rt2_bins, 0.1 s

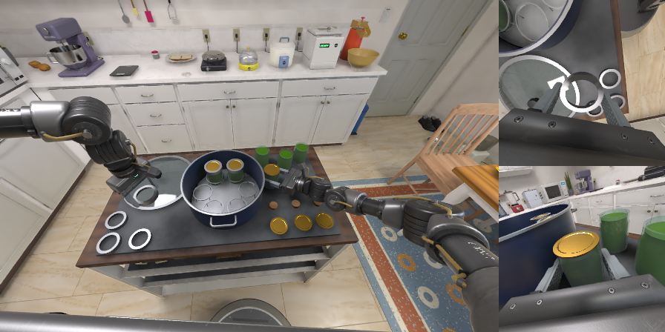R 646 -71 70, 49 85 -21, 87 -50 0, 69. L 455 363 179, 0 0 -100, -92 38 0, 72. Camera 130 3 685, 68 3 -73, 4 -100 0

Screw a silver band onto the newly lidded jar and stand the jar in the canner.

0 127 126 134 128 128 128 119 128 128 128 128 128 162 110
